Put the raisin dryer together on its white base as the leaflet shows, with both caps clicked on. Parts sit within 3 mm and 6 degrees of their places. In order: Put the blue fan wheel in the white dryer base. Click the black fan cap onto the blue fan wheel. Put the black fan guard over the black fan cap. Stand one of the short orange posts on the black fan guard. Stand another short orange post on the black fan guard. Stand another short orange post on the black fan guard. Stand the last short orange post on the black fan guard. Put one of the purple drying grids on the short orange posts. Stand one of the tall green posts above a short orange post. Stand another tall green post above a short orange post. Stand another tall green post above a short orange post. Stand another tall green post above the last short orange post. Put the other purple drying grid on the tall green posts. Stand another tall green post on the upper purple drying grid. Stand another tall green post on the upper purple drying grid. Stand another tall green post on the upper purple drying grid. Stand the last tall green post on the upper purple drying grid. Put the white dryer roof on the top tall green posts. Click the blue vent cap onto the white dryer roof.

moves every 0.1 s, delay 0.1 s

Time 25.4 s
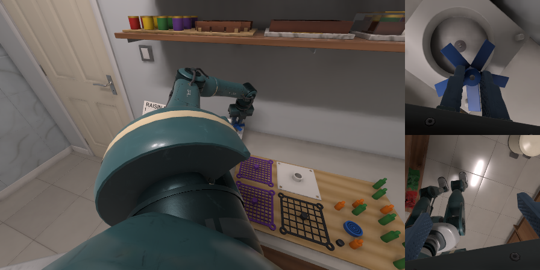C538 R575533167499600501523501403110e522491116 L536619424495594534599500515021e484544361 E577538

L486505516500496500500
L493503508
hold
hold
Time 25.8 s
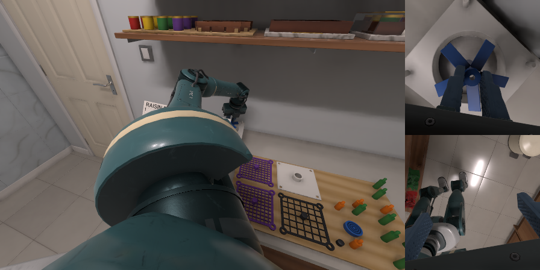C538 R575533167499600501523501403110e522491116 L531621430493594534598500520021e485545361 E577538

hold
L500500500
hold
L498501503
L497503505
L498508504
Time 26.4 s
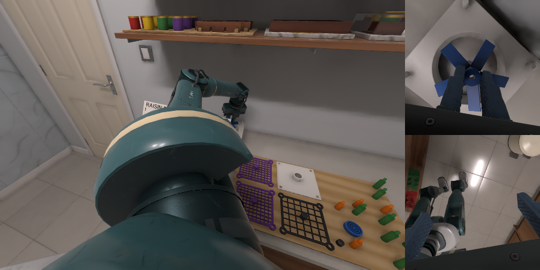C538 R575533167499600501523501403110e522491116 L530621431493594533598500520021e486546361 E577538

L499514501
L500518500
L500519500e510502500
L500517500
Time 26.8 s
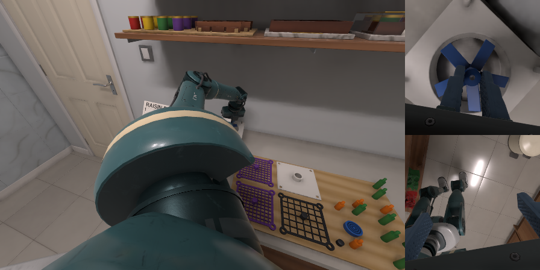C538 R575533167499600501523501403110e522491116 L530627432493594533598500520021e488547361 E577538

L500512500
L500511500
L500511500
L500511500
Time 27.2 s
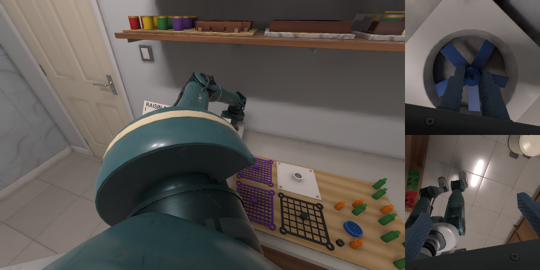C538 R575533167499600501523501403110e522491116 L530633432493594534598500519021e492548361 E577538

L500511500
L500510500
L500510500
L500506500
